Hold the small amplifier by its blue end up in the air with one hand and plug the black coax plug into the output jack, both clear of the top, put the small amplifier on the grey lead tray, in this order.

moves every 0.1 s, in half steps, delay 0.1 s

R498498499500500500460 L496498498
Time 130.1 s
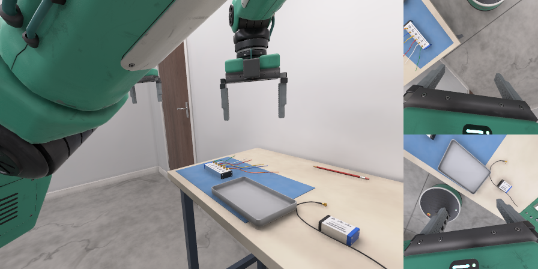C511 R528511357500600500597500475110e527455263 L440499452500600500403500525110e354472427

R504504500500494500460
R514516502500484500460
R534536506500468500460
R558554511500452500468
R573570513500440500500
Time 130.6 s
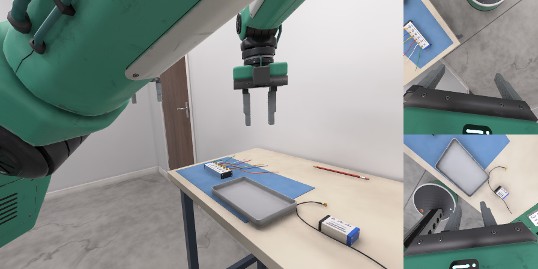C511 R533517358500600500600500492031e530459264 L440499452500600500403500525110e355472427

R578576515501434498500
R580578516501430498500
R582578517501430498500
R582580517501430498500
R582578517501430498500
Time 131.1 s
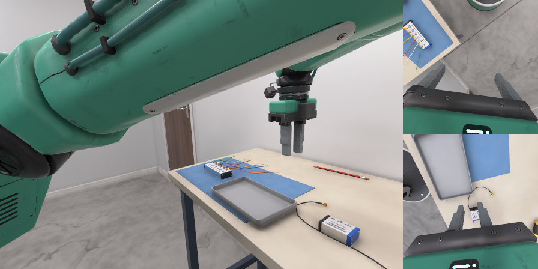C511 R555538362499600500586501551030e538474270 L440499452500600500403500525110e354472427

R574578514503438499500
R561578510501448498500
R540574508501464498500
R518568503501482498500
R506554500
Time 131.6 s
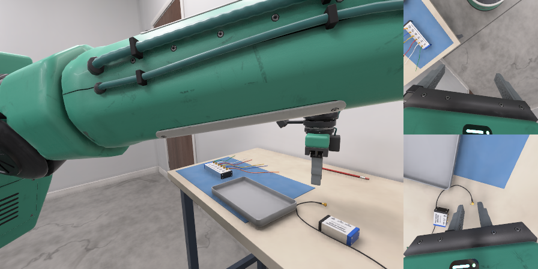C511 R571559365499600500555501584030e543488277 L440499452500600500403500525110e354472427

R501534498
R499516497501500498500
hold
R496500498
hold
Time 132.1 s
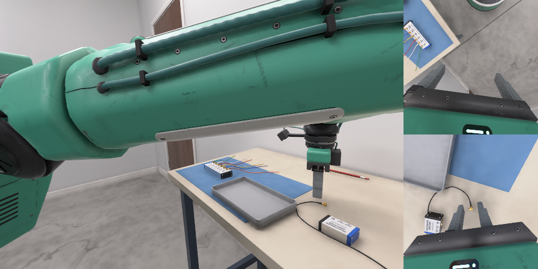C511 R571566365500600500554500584030e544490278 L440499452500600500403500525110e354472427

hold
hold
hold
R497494497
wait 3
R496498498
R496502498
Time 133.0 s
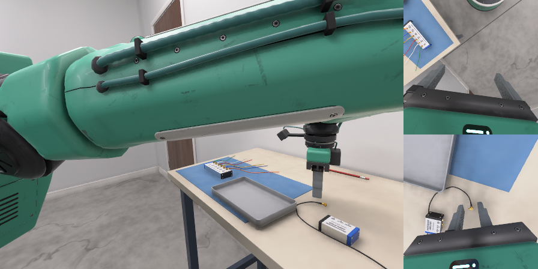C511 R571566365500600500554500584030e544490278 L440499452500600500403500525110e354472427

R497506497
R497508497
R497508497
R497510497
R498510499
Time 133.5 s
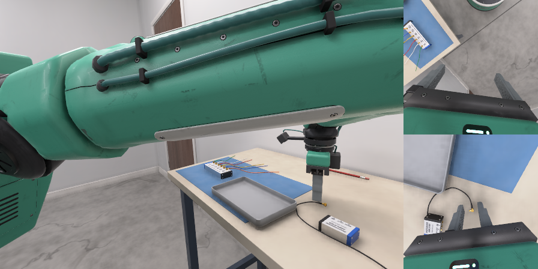C511 R571568365500600500554500584030e544490278 L440499452500600500403500525110e354472427

R498508499
R498508499
R497506497
hold
R498500499
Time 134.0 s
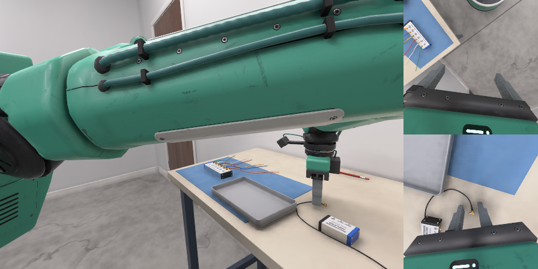C511 R571571365500600500554500584030e544491279 L440499452500600500403500525110e354472427

R498502499
R498504499
hold
R498502499
R499502497
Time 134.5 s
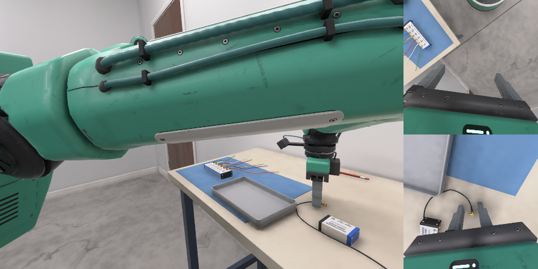C511 R571572365500600500554500584030e544491279 L440499452500600500403500525110e354472427

R497502497
R497502497
R498502499
R498502499
R498498499
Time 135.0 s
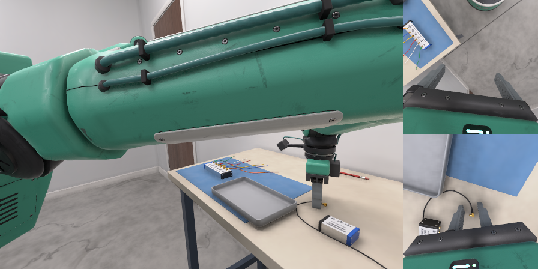C511 R571573365500600500554500584029e544491279 L440499452500600500403500525110e354472427

hold
hold
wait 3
R498496499500500500471
R499496502
hold
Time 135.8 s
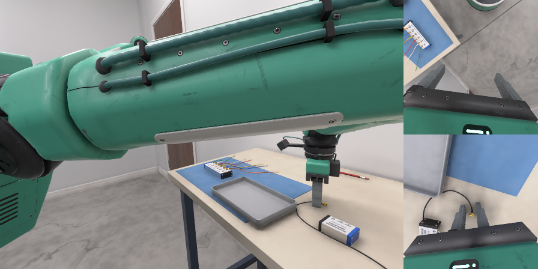C511 R571573365500600500554500584011e544492279 L440499452500600500403500525110e354472427

hold
hold
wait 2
R497484497 L506504485498488495460e498496499
R497468497 L515514469494474489460e488496502
R498446495 L529526445489454480460e481512509
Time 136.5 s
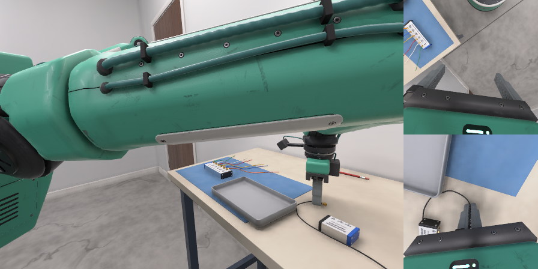C511 R571572365500600500554501584003e544491279 L440500451501600499403501522102e354471427

R494432493 L543536427481438473460e480534516
R485430489500490500500 L553544414474428470462
R472440484499476502500 L554546412467424469500e481566520
R452458475501458503500 L556544408462424471500e486572518
R435474469503442503500 L556542408457426473500
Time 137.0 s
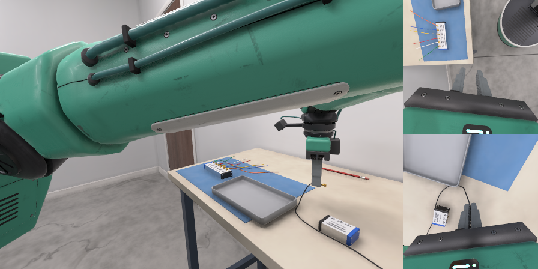C511 R568557363500600500547500588003e542484275 L452510432526596488409521465024e348480431

R424482464503432503500 L555542406452428475500
R422484463503430503500 L556542408447430476500
R420488462503428503500 L556544408442434478500
R420488462503428503500 L555544410439438481500
R422486463503430503500 L555542410436442482500
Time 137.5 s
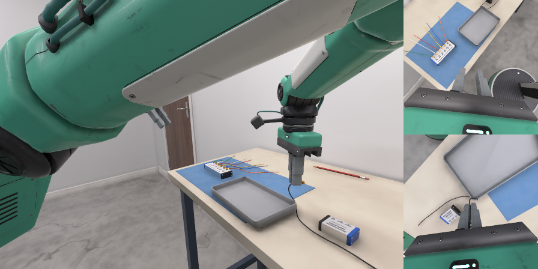C511 R549552355498600501488499599003e535470266 L467521408557579476454506411024e345497433

R422486463506430502500 L555540410432446482500
R421486465506428502500 L554540408426450484500
R422488463504428502500 L553540409424454485500
R424488464504430502500 L552540411421460487500
R427488467506436502500 L553540409418466488500
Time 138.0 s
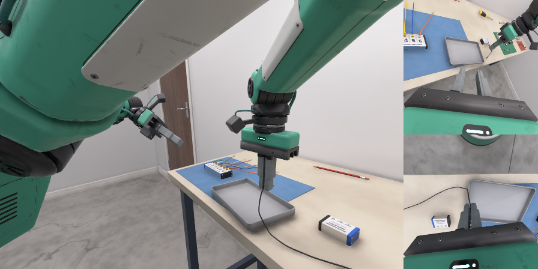C511 R529550346495600502430495571003e528464256 L481532385579551467496450414024e350518431

R444490474504450502500 L550540411417470491500
R462492482501468503500 L550540412417474491500
R482496490501484503500 L550538417419480492500
R493498497 L551532424428488491500e539626386
L554524438450492494500e543568418
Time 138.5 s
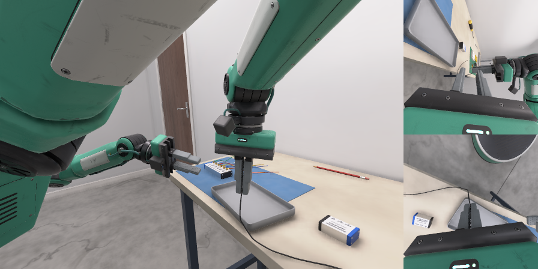C511 R517548340493600502408493539003e523462250 L495543361591518462507404472024e360558410

L554518453471496497500e548526447
L555510467487498499500e551504465
L552506474
L540502482
L524500488
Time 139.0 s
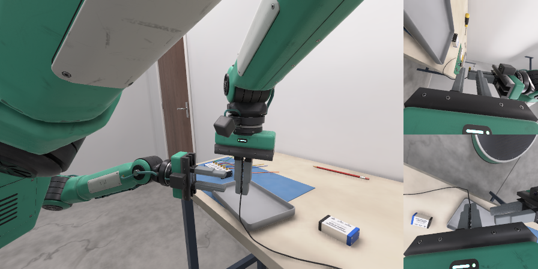C511 R517548340493600503408492539003e523462250 L510547349592506462506400499024e372566395

hold
L501498498
hold
hold
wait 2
L496496498
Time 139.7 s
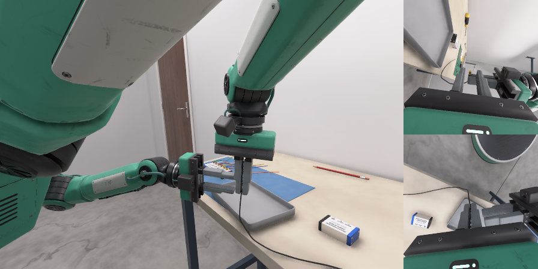C511 R517548340493600503408492539003e523462250 L513547348592506462506400498024e375566393

L494496498
hold
hold
hold
L499496497e503484514
Le504464532
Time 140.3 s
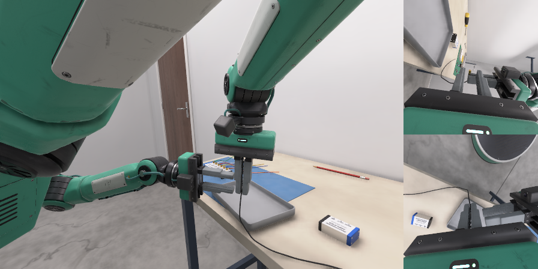C511 R517548340493600503408492539003e523462250 L513547348592506462506400498024e375566393

Le505454539
Le506456537
L498498499e506458533
L499498497e507466525
L501498492e510482508
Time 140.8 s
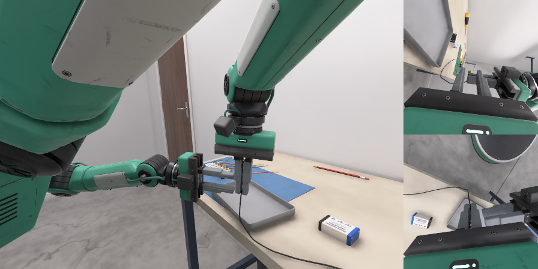C511 R517548340493600503408492539003e523462250 L513547348592506462506400498024e376557401

L506498485e514496493
L515498480e520500484
L519498480e523500481
L517500485e520500484
L511498494
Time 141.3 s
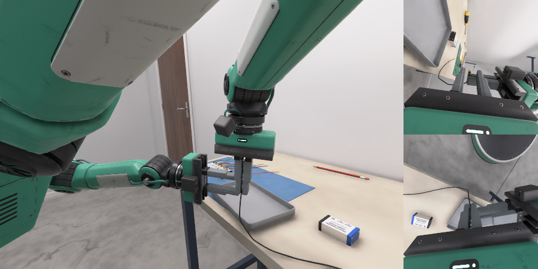C511 R517548340493600503408492539003e523462250 L516547344592506462506400498024e380555400

L503498497
hold
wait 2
L499500497
L501502498
Le504494502
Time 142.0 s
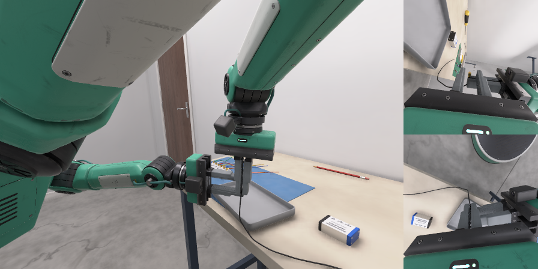C511 R517548340493600503408492539003e523462250 L518548344592506462506400498024e381555399

hold
hold
L496498498500500500476
hold
hold
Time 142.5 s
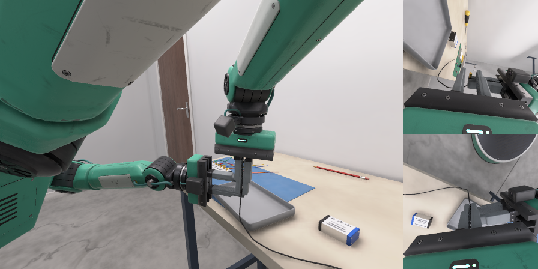C511 R517548340493600503408492539003e523462250 L518548344592506462506400498012e382555399

hold
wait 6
R498498499500500500540
R498498499500500500540
R498498499500500500540
R497498497501500498521
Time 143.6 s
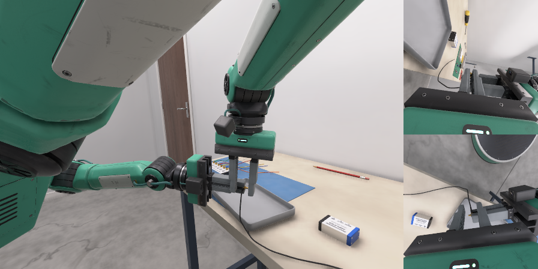C511 R517548340493600503408492539037e523462251 L518548344592506462506400498005e381555399

hold
R496498498500500500500
R498496499
R498494499
R501480498
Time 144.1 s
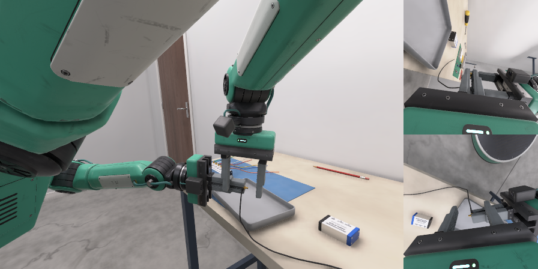C511 R517548340493600503408492539058e523462250 L518548344592506462506400498005e381555399

R501458498
R503442497500508500500
R508436497497520501500
R517450496496544500500
R524478495495570502500
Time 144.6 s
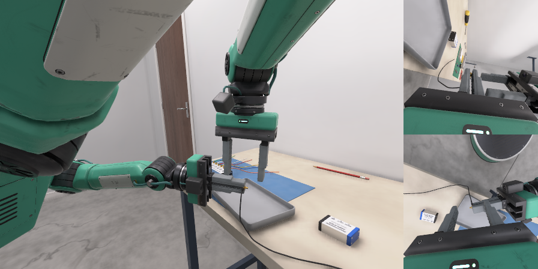C511 R518537340493600503411492545058e520460247 L518548344592506462506400498005e381555399

R531498493493590501500e484462508
R532506492493598501500e483458515
R532508492492602499500e486458518
R531510493492602499500e489460521
R533510494494602500500e489460526
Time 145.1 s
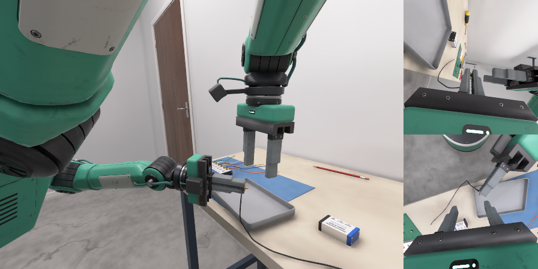C511 R526536338494600502470496595058e515451249 L518548344592506462506400498005e381555399

R534510492494604500500e488460528
R532508492494602500500e490462530
R531508493494602500500e492462536
R533510494496602500500e493464538
R534510492496602500500e503484525
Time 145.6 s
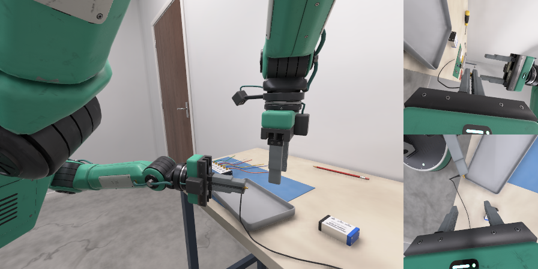C511 R535539337495600502559501581058e512440257 L518548344592506462506400498005e381555399

R532510492496602500500e507494520
R532510492496602500500 L499498497
R532508492494602500500e506490526
R531508493494602500500e509494525
R531510493496604498500e510496524
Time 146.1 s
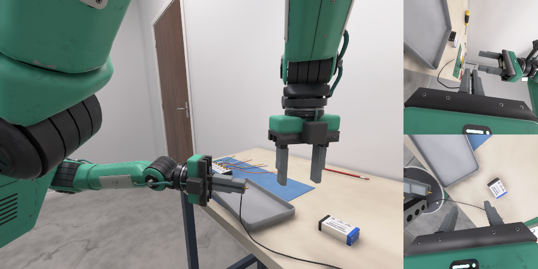C511 R544542335496600501600504500058e512435264 L518548344592506462506400498005e382555399

R532510492496604498500e510498522
R534508492496602498500
R533508494496602498500e511498526
R531508493498602499500e511498526
R532510492498604499500e512500524
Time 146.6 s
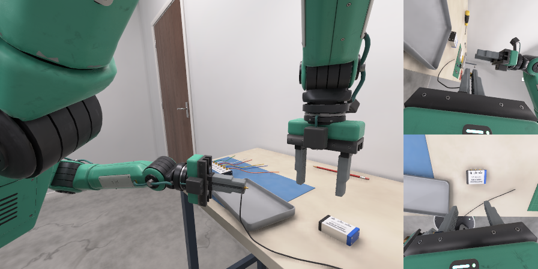C511 R553545333498600500559501419058e514434270 L518548344592506462506400498005e382555399

R532510492498604499500e513502525
R531510493499602497500e514506523
R533510494499602497500e514506523
R533508494499602497500e517512516
R529512493498596499500e518512518
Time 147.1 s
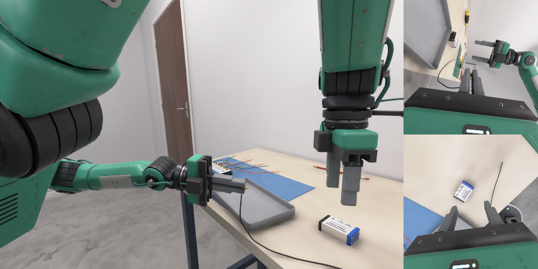C511 R562549332499600500469500405058e517433276 L518548344592506462506400498005e382555399

R525520491498586499500
R520534493499566497500
R510550498501538498500
R503554499501516498500
R499542497
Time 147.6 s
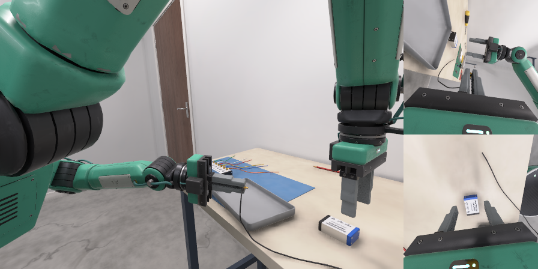C511 R569557331499600500416499445058e521436283 L518548344592506462506400498005e382555399

R499522497
R496508498
hold
hold
hold
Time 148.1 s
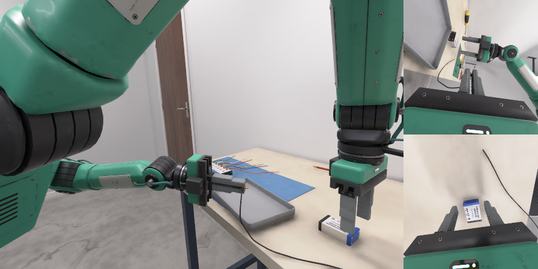C511 R569564330500600500415500447058e524439285 L518548344592506462506400498005e382555399

R499506497
R499518497
R496530498
R496536498
R496530498
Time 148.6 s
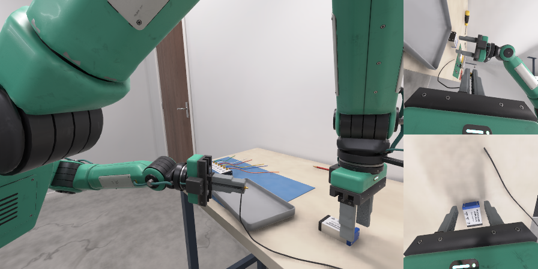C511 R569568330500600500415500447058e526441286 L518548344592506462506400498005e382555399

R498520499
hold
R499500497
hold
hold
R498498499500498500460
